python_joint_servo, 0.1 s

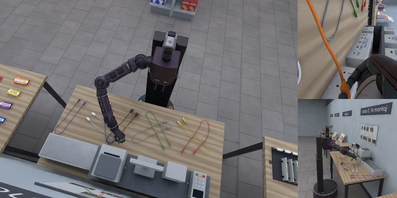R joints 63 55 -93 85 127 -13 -118, 575 -200 871, 72 -1 -70, 1 100 0, 3, tips 16 27 92, 15 46 92, 5 38 53, -8 37 47, -18 36 42. Torso joints 712. Base. Camera 805 -4 2210, -43 -4 -90, -22 97 6
arm.servo_j([1.092, 0.958, -1.623, 1.476, 2.223, -0.221, -2.056])
arm.gripper.move(0.003)
arm.move_thumb(0.016, 0.027, 0.092)
arm.move_index(0.015, 0.046, 0.092)
arm.move_middle(0.005, 0.038, 0.053)
arm.move_ring(-0.008, 0.037, 0.047)
arm.move_little(-0.018, 0.036, 0.042)
torso.move(0.712)
base.move(0.000, 0.000, 0.000)

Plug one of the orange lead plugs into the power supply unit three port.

arm.servo_j([1.047, 0.906, -1.571, 1.404, 2.226, -0.236, -2.083])
arm.gripper.move(0.000)
arm.move_thumb(0.017, 0.053, 0.073)
arm.move_index(0.022, 0.025, 0.072)
arm.move_little(-0.019, 0.036, 0.042)
